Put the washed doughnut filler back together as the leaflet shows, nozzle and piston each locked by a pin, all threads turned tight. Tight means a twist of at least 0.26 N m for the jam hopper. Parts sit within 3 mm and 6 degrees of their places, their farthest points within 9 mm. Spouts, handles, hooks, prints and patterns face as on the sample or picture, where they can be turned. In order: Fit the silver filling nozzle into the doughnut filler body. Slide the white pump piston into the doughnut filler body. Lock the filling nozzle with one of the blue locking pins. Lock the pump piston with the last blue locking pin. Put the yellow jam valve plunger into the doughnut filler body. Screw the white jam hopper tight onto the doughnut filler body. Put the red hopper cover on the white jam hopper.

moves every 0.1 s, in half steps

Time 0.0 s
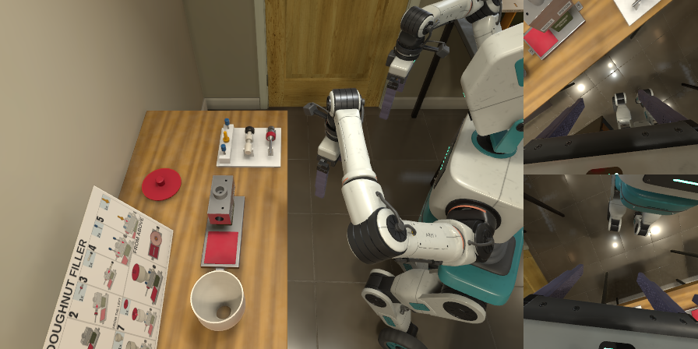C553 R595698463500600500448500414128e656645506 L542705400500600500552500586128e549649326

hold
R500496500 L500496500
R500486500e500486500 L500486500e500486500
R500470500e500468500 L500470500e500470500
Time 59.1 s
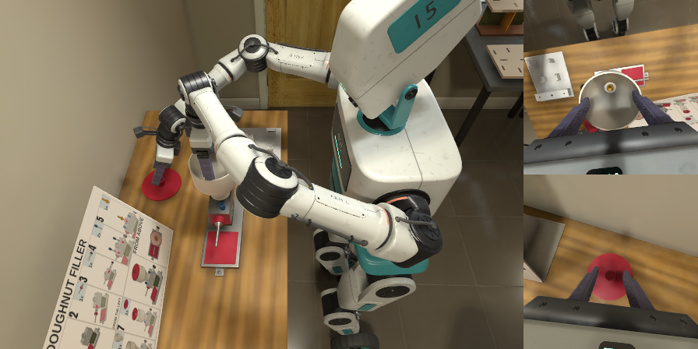C553 R405743435458591495489500599058e492659479 L463694403500600499484499401101e500626338

L499500499503608500500
L499500499504606499500
L499500499503606497500
L499500499503606497500
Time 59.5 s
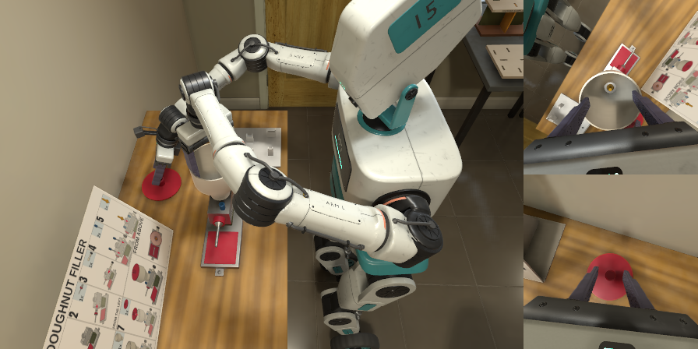C553 R405743435458591495489500599058e492659479 L463694403499600499418499443101e498630336

L500500497503604497500e493512493
L500500497502604496500
L500500497500604497500
L500500497500604497500
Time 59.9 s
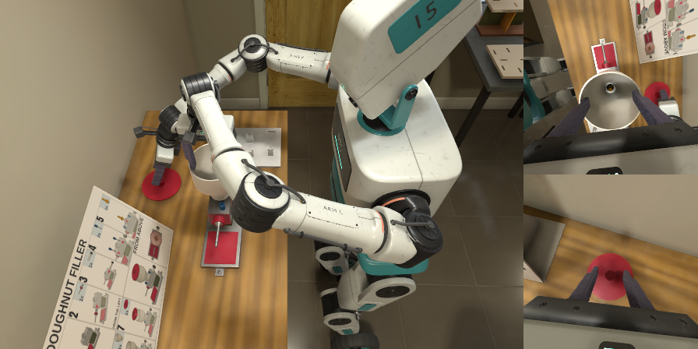C553 R405743435458591495489500599058e492659479 L463694403499600500402499518101e496633335

L500500497500606497500
L499500499500604497500
L499500499497604497500
L499500499497604497500
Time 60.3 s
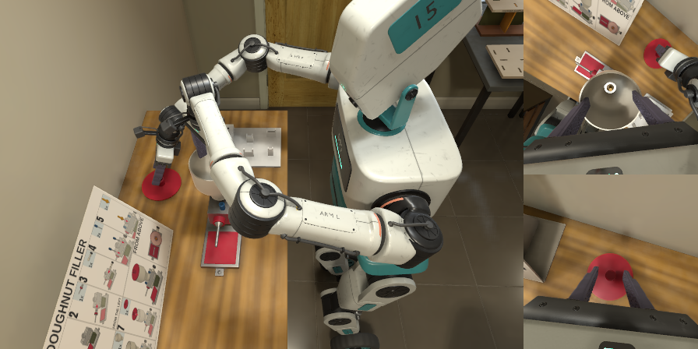C553 R405743435458591495489500599058e492659478 L464694403499600501445499583101e495637334

L499500499497604497500
L497500497497604497500
L497500497497604500500e497508505
L499500499497604500500
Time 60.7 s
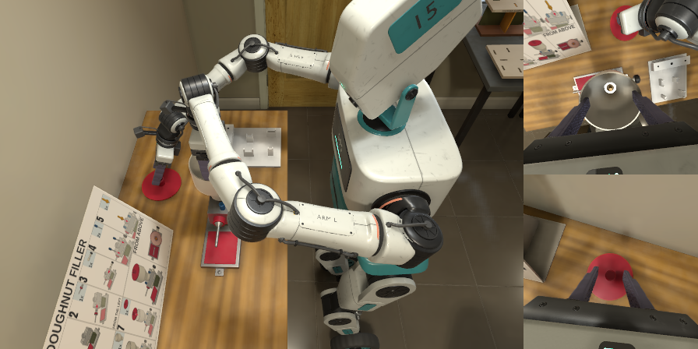C553 R405743435458591495489500599058e492659479 L464694403500600501511499599101e494640334

L499500499497604500500
L499500499497604500500
L499500499497598503490
L499500499497562503500
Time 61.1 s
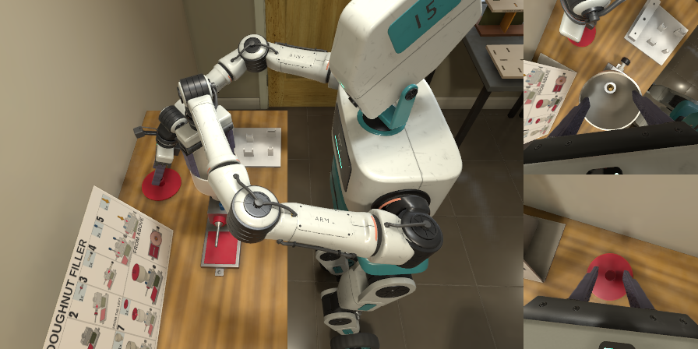C553 R405743435458591495489500599058e492659478 L464694403501600501583499555101e493642334

L499500499497514503500
L499500499499460501500
L500500500499416501500
L500500500499398501500e506482500
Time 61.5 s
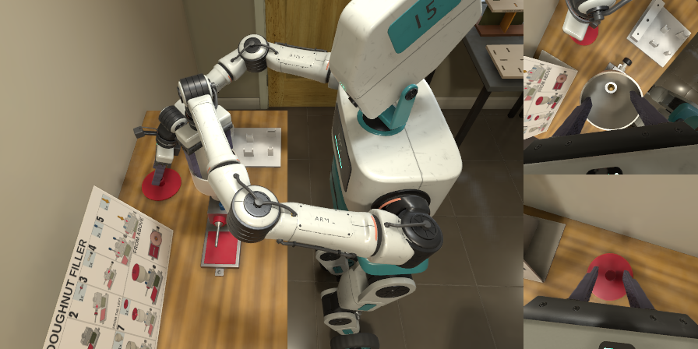C553 R405743435458591495489500599058e492659478 L463694402500600500569500573091e493642335

L501500501500396500500
L500500500500394500500
L500500500500394500500
L500500500500394500500
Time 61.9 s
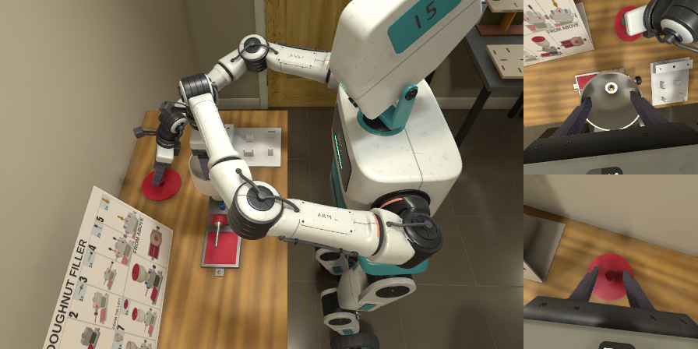C553 R405743435458591495489500599058e492659478 L463694402500600500506500600091e494638335

L500500500501394499500
L500500500501396499500
L500500500500396500500
L500500500500394500500e507480502
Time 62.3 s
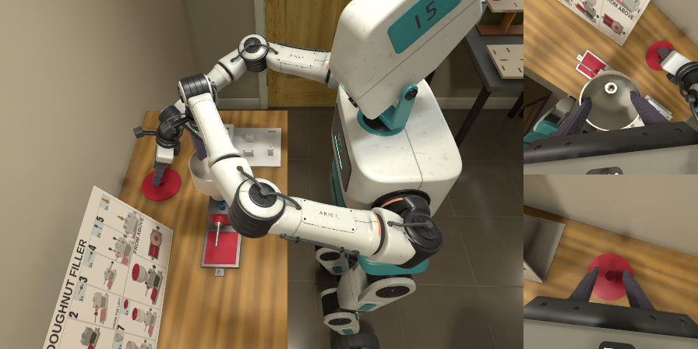C553 R405743435458591495489500599058e492659478 L463694402500600500426500567091e495636335

L500500500500394500500
L500500500500396500500
L500500500500396500500
L500498500500394500500
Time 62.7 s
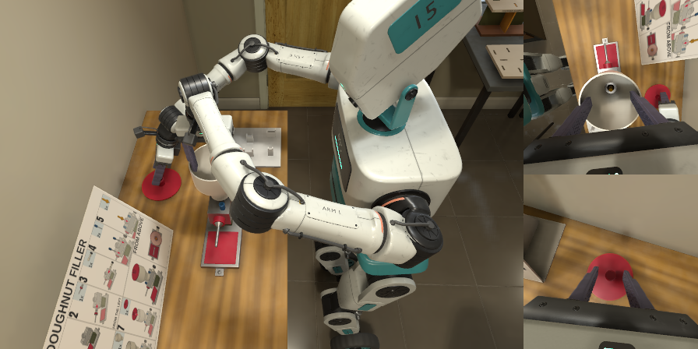C553 R405743435458591495489500599058e492659478 L463695402500600500400500494091e496633335

L500500500500394500500
L500500500500396500500
L500500500500396500500
L500500500500394500500e511478503
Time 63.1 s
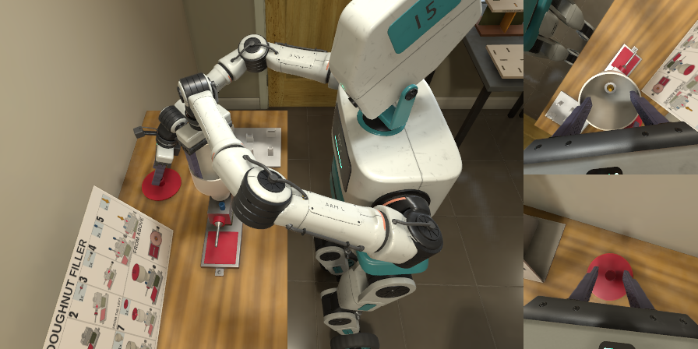C553 R405743435458591495489500599058e492659478 L463694402500600500434500424091e498630336

L500500500500394500500
L500498500500396500500
L500500500500396500500
L500500500500396500500
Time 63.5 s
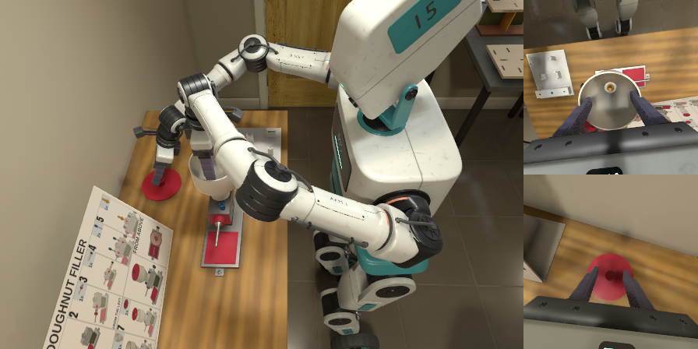C553 R405743435458591495489500599058e492659478 L463694402500600500508500400091e500625337

L501500501500396500500
L501500501500394500500
L500500500500394500500
L499500499500396500500e516476515
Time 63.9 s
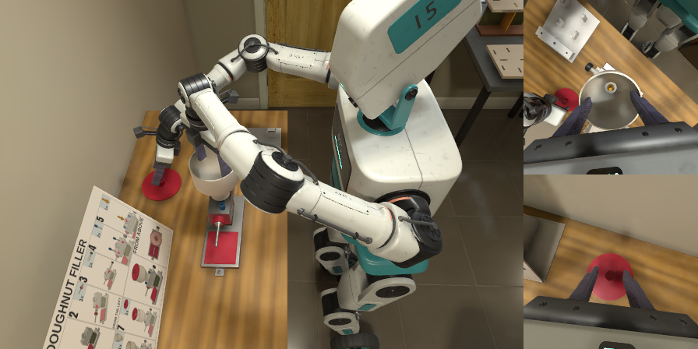C553 R405743435458591495489500599058e492659478 L463694403500600501570500429091e503621338

L500500500499396499500
L500500500499394499500
L500500500500398500500
L500500500500414500500
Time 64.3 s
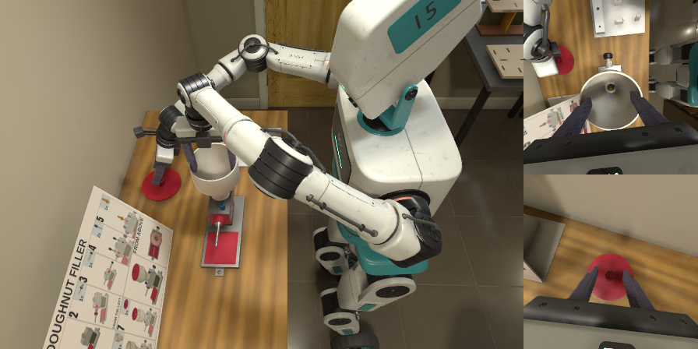C553 R405743435458591495489500599058e492659478 L463694402500600500600500510091e506617341

L500500500500430500500
L501500501500438500513e529470530
L501500499500456500500e539464540
L500498500500480500500
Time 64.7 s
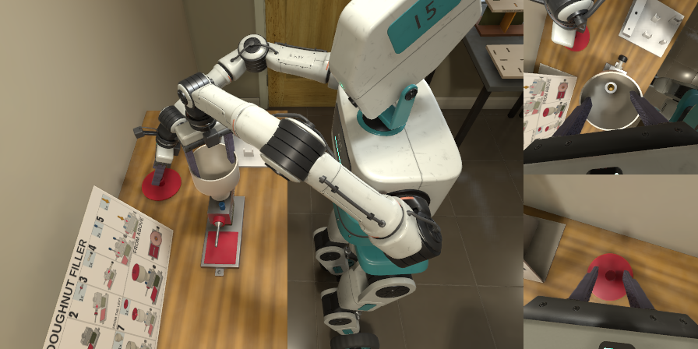C553 R405743435458591495489500599058e492659478 L463694402500600500585500553091e512611347

L500500500500496500500
hold
hold
hold
hold
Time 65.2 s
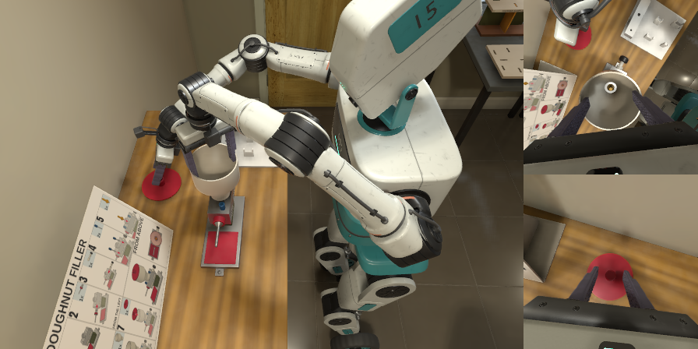C553 R405743435458591495489500599058e492659478 L464694403500600500584500554101e513611348

L499502499500544500500
L499502499500588500500
L499502499500604500500
L499502499500606500500
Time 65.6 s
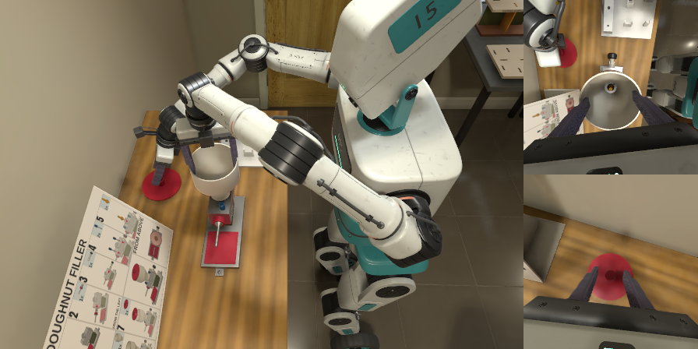C553 R405743435458591495489500599058e492659478 L464694403500600500599500515101e509613345

L499502499500604500500
L499502499500604500500
L499502499500604500500e485516486
L499502499500604500500
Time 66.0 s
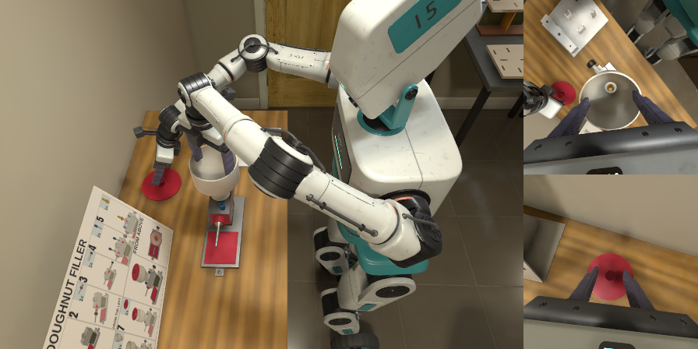C553 R405743435458591495489500599058e492659479 L463694403500600500574500433101e506617341

L499502499500604500500
L499502499500604500500
L499502499500604500500
L499502499500604500500
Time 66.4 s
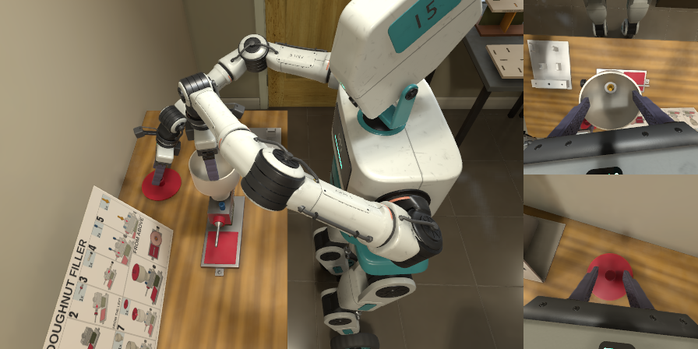C553 R405743435458591495489500599058e492659478 L463695403500600500504500400101e502622338

L499502499500604500500
L499502499500602500500e491514492
L499502499500602500500
L500502497500604500500
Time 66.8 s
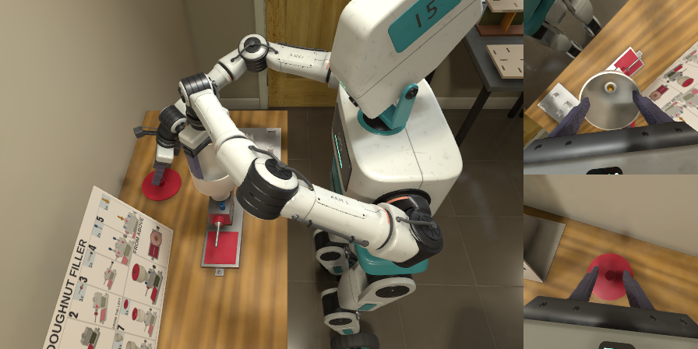C553 R405743435458591495489500599058e492659478 L463695403500600500432500427101e500626337

L500502497500604500500
L499502499500604500500
L499502499500604500500
L499502499500604500500
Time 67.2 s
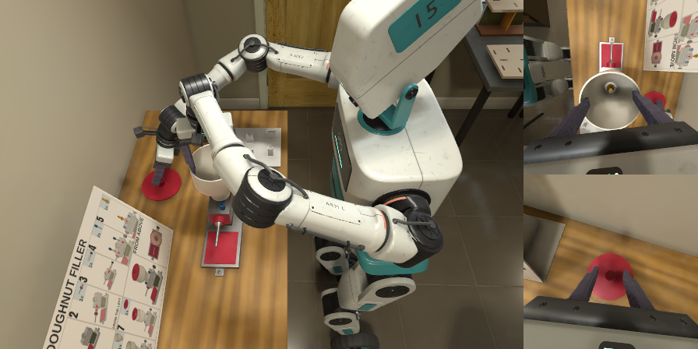C553 R405743435458591495489500599058e492659478 L464695403500600500400500497101e497630336

L499502499500604500500
L499502499500604500500e496510498
L499502499500604500500
L499502499500602500500
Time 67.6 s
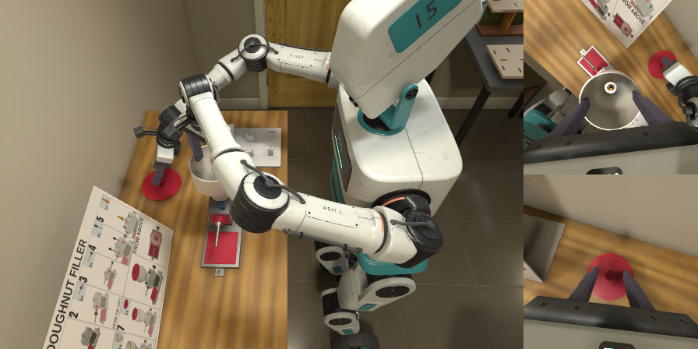C553 R405743435458591495489500599058e492659478 L464695403500600500428500569101e496633335

L499502499500602500500
L499502499500604500500
L499502499500604500500
L499502499500604500500
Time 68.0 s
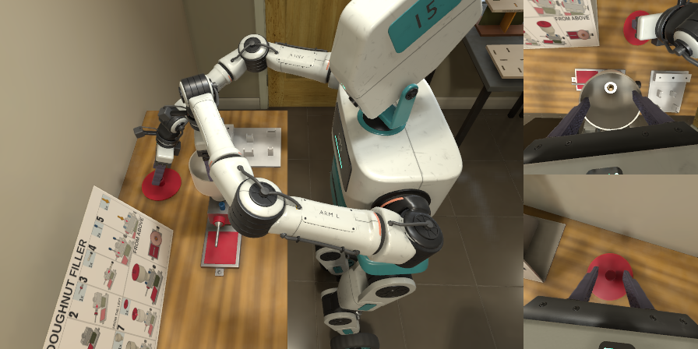C553 R405743435458591495489500599058e492659478 L464695403500600500498500600101e495637335

L499502499500604500500
L499502499500604500500
L499502499500604500500e499506501
L499502499500596500490
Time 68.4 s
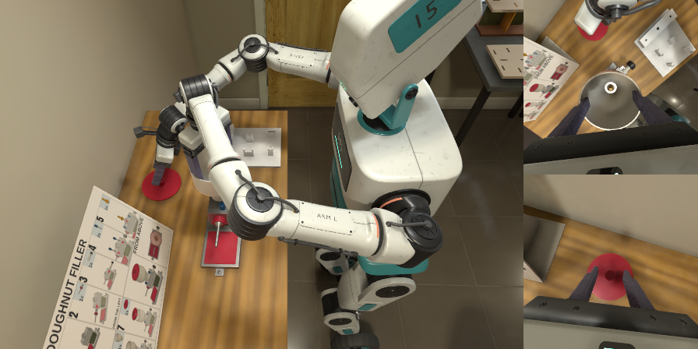C553 R405743435458591495489500599058e492659478 L464695403500600500570500572101e494639335

L499502499500560500490
L499500499500514500490
L499500499500460500500
L500500500500416500496
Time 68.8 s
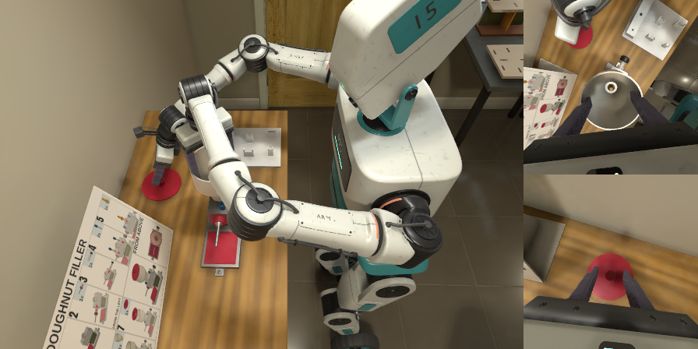C553 R405743435458591495489500599058e492659478 L463695402500600500579500562091e494640335

L501500501500398500500
L501500501500396500500
L501500501500394500500
L500500500500394500500
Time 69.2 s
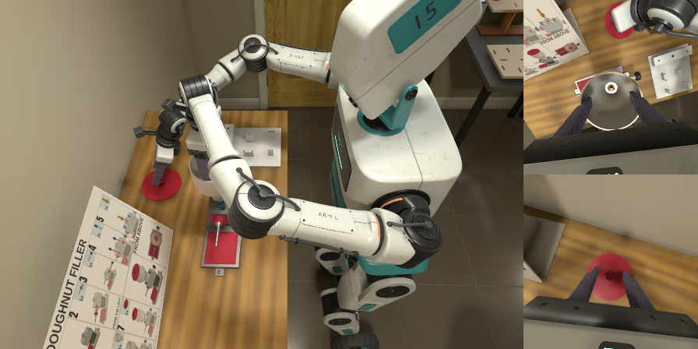C553 R405743435458591495489500599058e492659479 L463695402500600500522500598089e494638335

L500500500500396500500e506482500
L500500500500396500500
L500500500500394500500
L499500501501394501500
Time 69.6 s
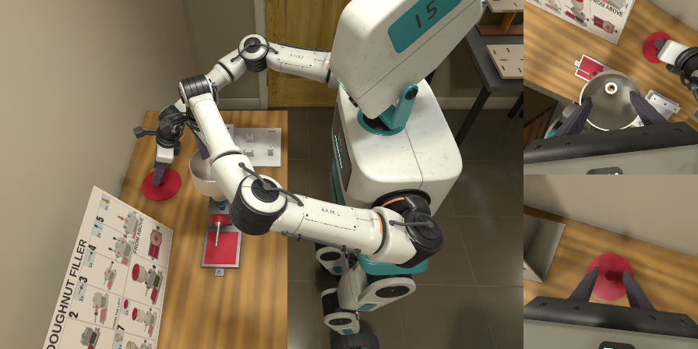C553 R405743435458591495489500599058e492659478 L463695402500600500437500578089e496634335

L500500500501396501500
L501500499501396499500e507482502
L500500500501394499500
L499500501500394500500
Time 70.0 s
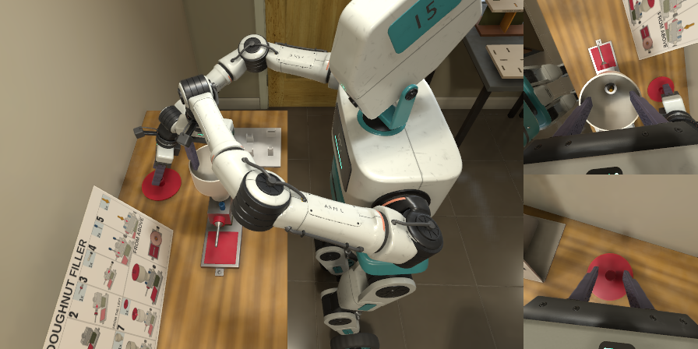C553 R405743435458591495489500599058e492659478 L463695402500600500400500510089e497631335

L500500500500396500500
L500500500500396500500
L500500500500394500500
L501498501500394500500e512476508
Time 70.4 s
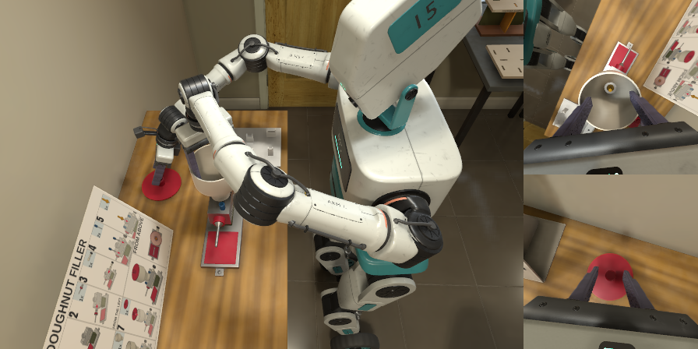C553 R405743435458591495489500599058e492659478 L463695402500600500423500436089e499628336

L500500500500396500500
L500500500500396500500
L500500500500394500500
L500500500500394500500
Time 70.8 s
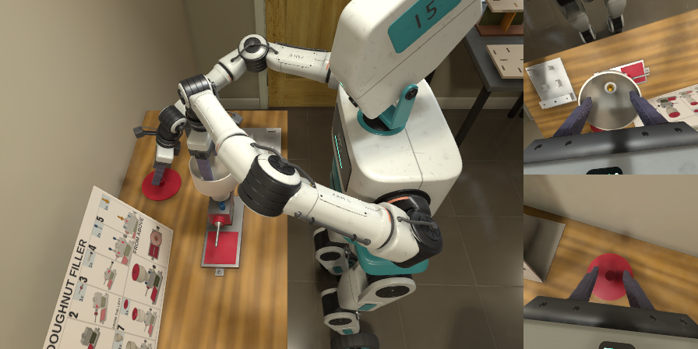C553 R405743435458591495489500599058e492659478 L463695402500600500482500402089e501623338

L500500500500396500500
L500500500500396500500e518476514
L500500500500396500500
L500500500500394500500
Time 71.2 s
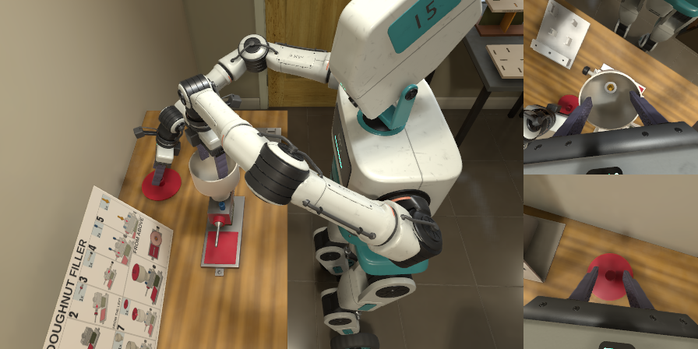C553 R405743435458591495489500599058e492659478 L463695402500600500566500425089e505618340

L500500500500394500500
L500498500500396500500
L500500500500396500500
L501500499499396499500
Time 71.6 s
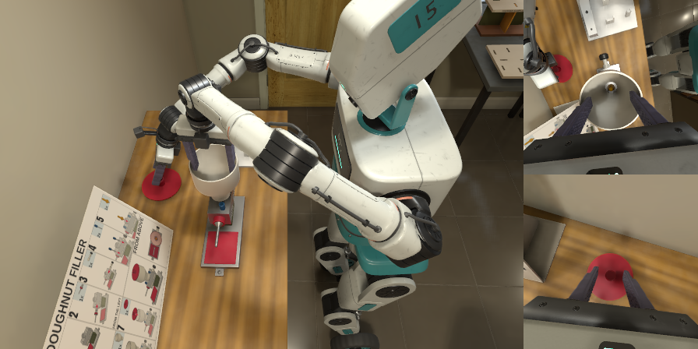C553 R405743435458591495489500599058e492659478 L463695402500600500600500495089e508614343

L500500500500406500500
L500500500500416500500e523482523
L503500500500434500515e531478534
L499498501500468500500
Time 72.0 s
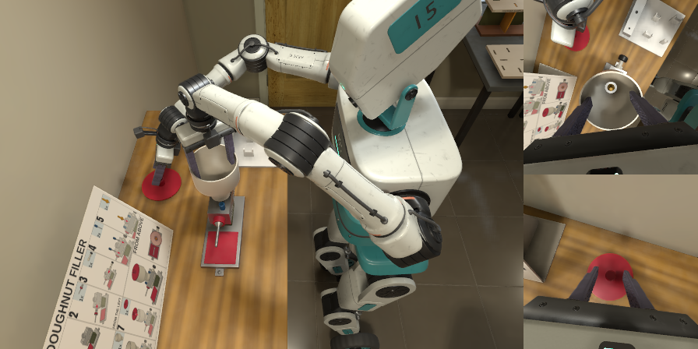C553 R405743435458591495489500599058e492659478 L463695402500600500584500555089e514610349

hold
L499502499500500500500
hold
hold
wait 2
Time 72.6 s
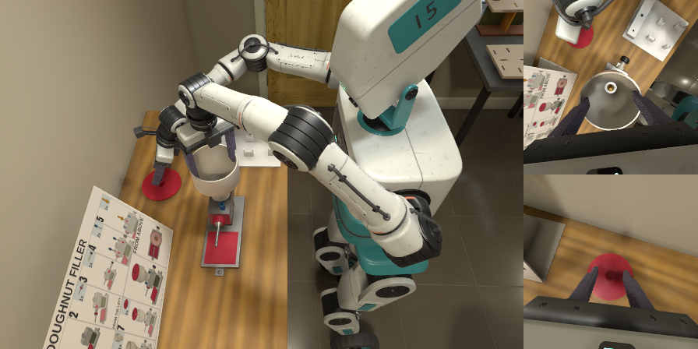C553 R405743435458591495489500599058e492659479 L464695403500600500582500558101e514610350

L499502499500544500500
L499502499500590500500
L499502499500606500500e471522470
L499502499500606500500
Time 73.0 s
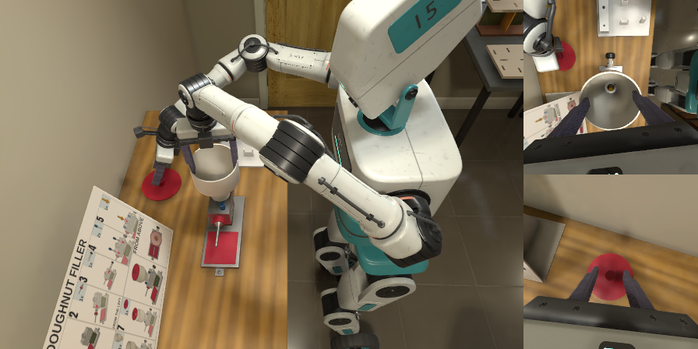C553 R405743435458591495489500599058e492659478 L464695403500600500600500499101e510613346

L499502499500604500500
L499502499500604500500
L499502499500606500500
L499502499500606500500
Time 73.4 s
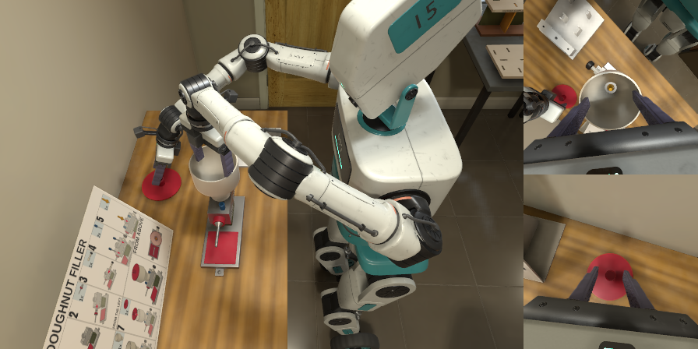C553 R405743435458591495489500599058e492659479 L463695403500600500576500435101e506617341

L499502499500604500500
L499502499500604500500
L499502499500604500500
L499502499500604500500
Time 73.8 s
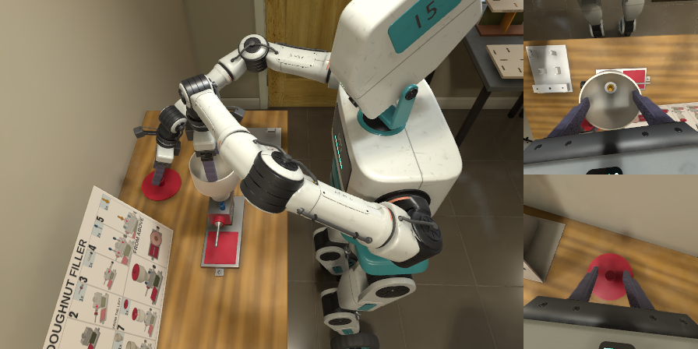C553 R405743435458591495489500599058e492659479 L463695403500600500496500400101e502622338

L499502499500604500500
L499502499500604500500
L499502499500604500500e490516495
L500502497500604500500
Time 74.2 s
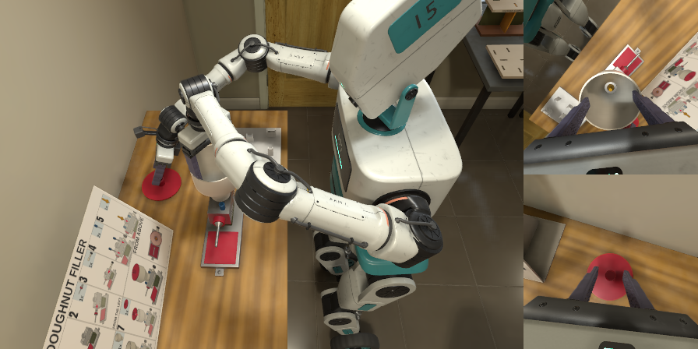C553 R405743435458591495489500599058e492659478 L463695403500600500426500433101e499626336

L500502497500606500500
L500502497500606500500
L499502499500604500500e493512498
L499502499500604500500
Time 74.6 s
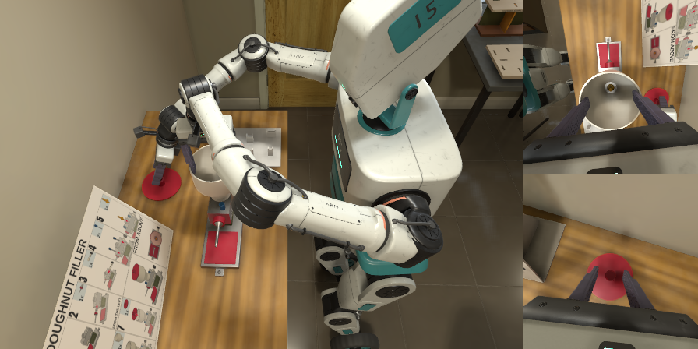C553 R405743435458591495489500599058e492659478 L464696403500600500400500506101e498630336

L499502499500604500500e496508498
L499502499500604500500
L499502499500604500500
L499502499500604500500
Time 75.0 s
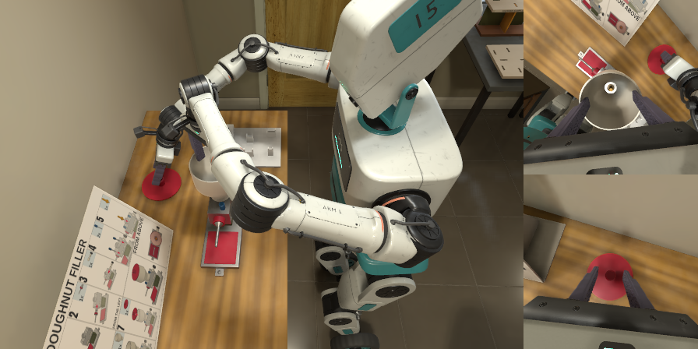C553 R405743435458591495489500599058e492659478 L464696403500600500434500575101e496633335

L497502497500604500500
L499502499500606500500
L499502499500606500500
L499502499500604500500
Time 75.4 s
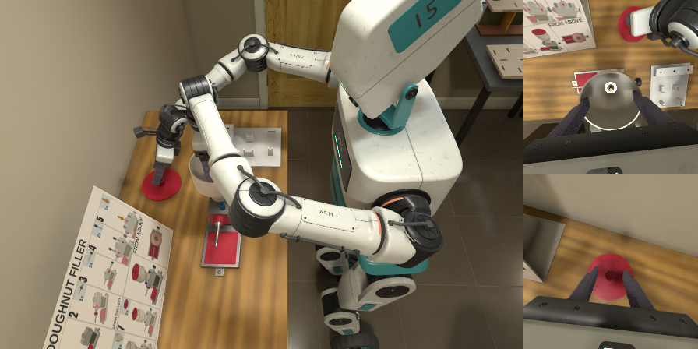C553 R405743435458591495489500599058e492659478 L464696403500600500508500600101e495637335

L499502499500604500500e499508496
L499502499500604500500
L499502499500604500500
L499502499500598500490
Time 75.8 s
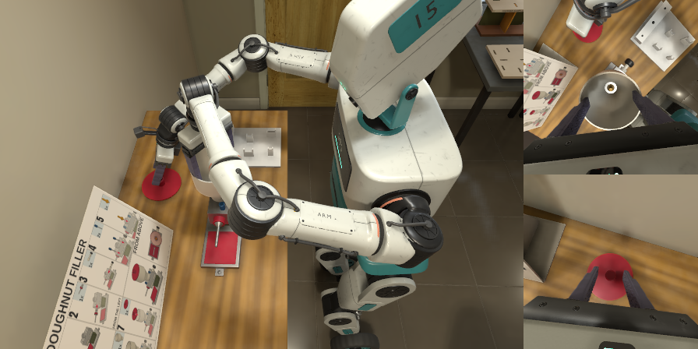C553 R405743435458591495489500599058e492659478 L464696403500600500576500565101e494639335

L499502499500562500490
L499502499500514500490
L499502499500458500500
L500500500501416499500
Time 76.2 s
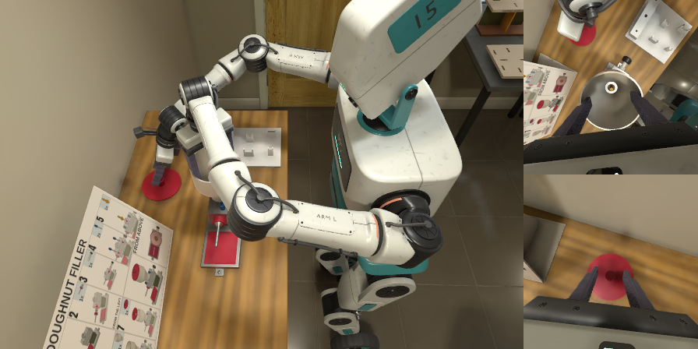C553 R405743435458591495489500599058e492659478 L463696402500600500573500568091e494640335

L501498501501398501500
L501498501500396500500e506482500
L501500501500396500500
L499500501500396500497
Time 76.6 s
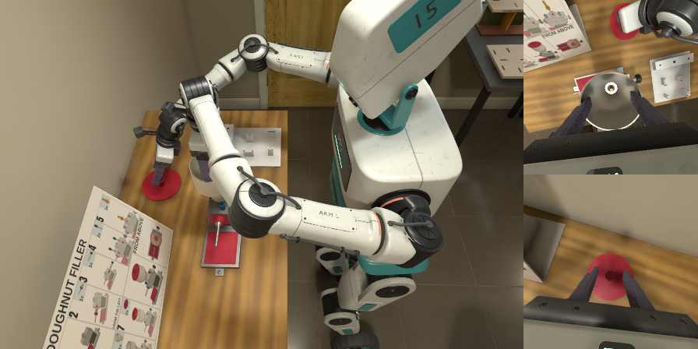C553 R405743435458591495489500599058e492659478 L463696402500600500503500600091e495637335

L500500500500396500500
L500500500501394499500
L501500501500394500500e508482500
L500500500500396500500
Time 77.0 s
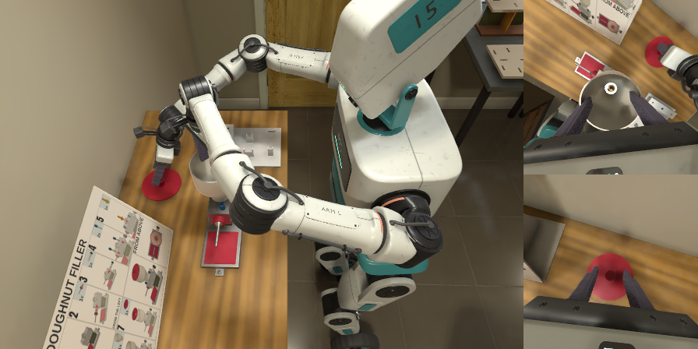C553 R405743435458591495489500599058e492659478 L463696402500600500431500572088e496634335

L500500500500396500500
L499500499500396500500
L500500500500396500500
L501500501500394500500e511480501
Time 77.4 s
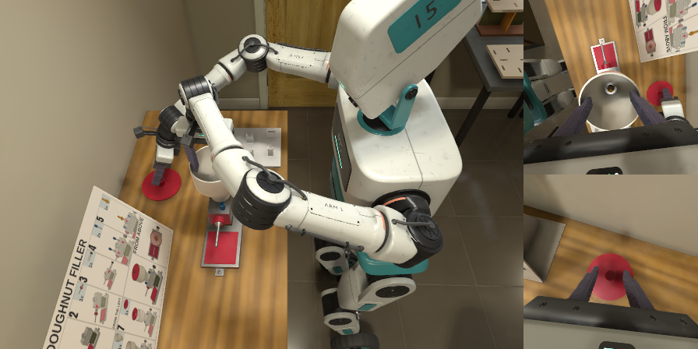C553 R405743435458591495489500599058e492659478 L463696402500600500400500502088e497631336

L500500500500394500500
L500500500500396500500
L500500500500396500500
L500500500500396500500
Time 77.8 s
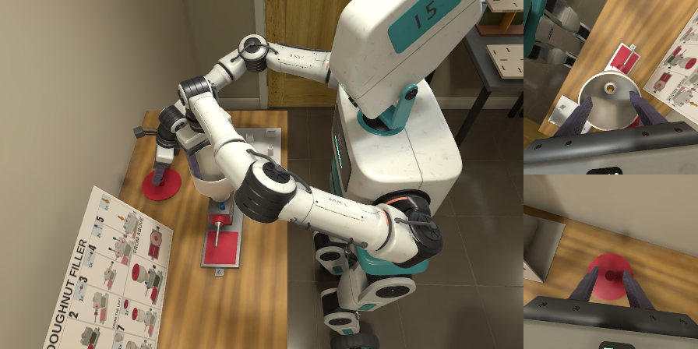C553 R405743435458591495489500599058e492659478 L463696402501600500422500437088e499627337

L500498500500396500500e515476508
L500500500500396500500
L500500500500394500500
L500500500500402500516
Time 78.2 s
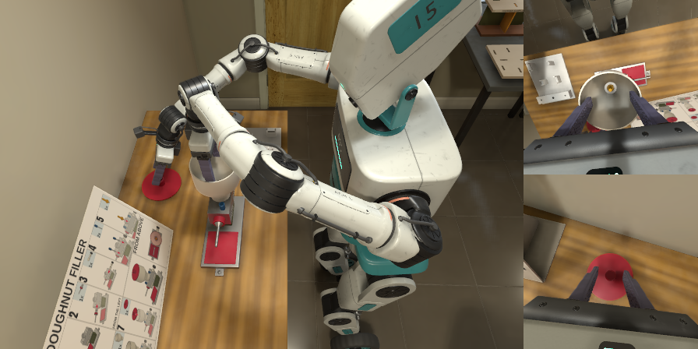C553 R405743435458591495489500599058e492659479 L463696402501600500500500400088e502622338

L500500500499440501500
hold
L500500500500498500500
hold
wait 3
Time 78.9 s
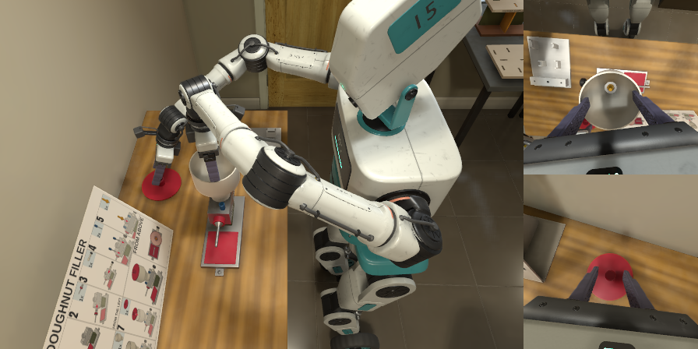C553 R405743435458591495489500599058e492659479 L463696403500600500517500401101e503621339

L501500499500534500500
L501500499500566500500
L501500499500576500500
L501500499500578500500
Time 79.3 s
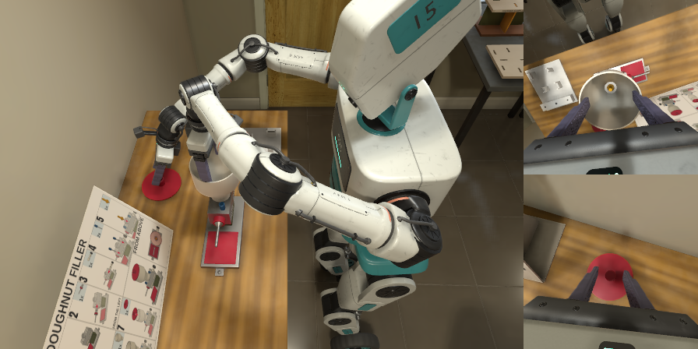C553 R405743435458591495489500599058e492659479 L463696403500600500472500404101e502623338

L501500499500578500500
L500500497500576500500e493510495
L500500497500574500500
L500500497500572500500
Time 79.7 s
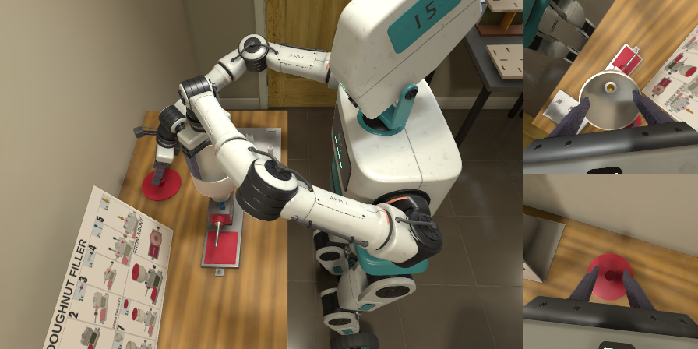C553 R405743435458591495489500599058e492659479 L463696403500600500429500429101e500626337

L500500497500570500500
L500500497500570500500
L500500497500570500500
L500500497500570500500
